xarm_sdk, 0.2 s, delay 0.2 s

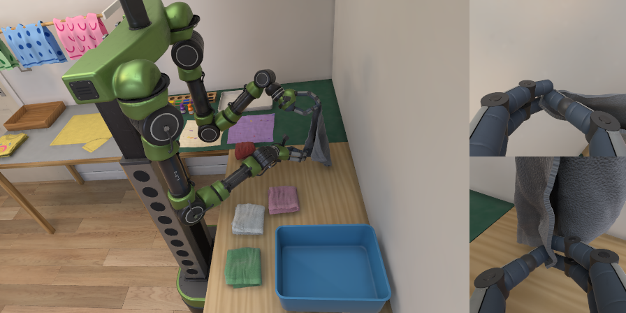R 493 126 121, 86 29 -42, 40 -90 18, 0, tips 0 -6 143, 12 8 145, -12 7 145. L 552 171 338, 96 -23 -14, -24 -51 -82, 0, tips 0 5 142, 12 -3 144, -12 -7 145. Base. Camera 446 -897 1062, -18 73 -66, 98 9 -17
right.set_servo_cartesian([492.6, 125.9, 121.4, 156.6, -62.4, 45.0])
right.set_gripper_position(0)
right.move_thumb(0.0, -6.3, 142.7)
right.move_index(11.5, 7.5, 145.1)
right.move_middle(-11.5, 6.7, 144.9)
left.set_servo_cartesian([551.6, 171.2, 338.3, -99.9, -33.4, -97.8])
left.set_gripper_position(0)
left.move_thumb(0.0, 4.7, 142.1)
left.move_index(11.5, -2.7, 143.7)
left.move_middle(-11.5, -7.5, 145.4)
base.move(0.0, 0.0, 0.0)

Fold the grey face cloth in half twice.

right.set_servo_cartesian([484.5, 110.8, 135.0, 142.7, -59.0, 58.9])
right.move_thumb(0.0, 3.1, 138.4)
right.move_index(11.5, -1.5, 141.1)
right.move_middle(-11.5, -1.2, 141.0)
left.set_servo_cartesian([547.8, 192.1, 338.6, -104.6, -50.2, -94.9])
left.move_thumb(0.0, -3.9, 138.0)
left.move_index(11.5, 2.0, 141.6)
left.move_middle(-11.5, 2.6, 141.2)
base.move(-0.1, -0.3, 0.0)
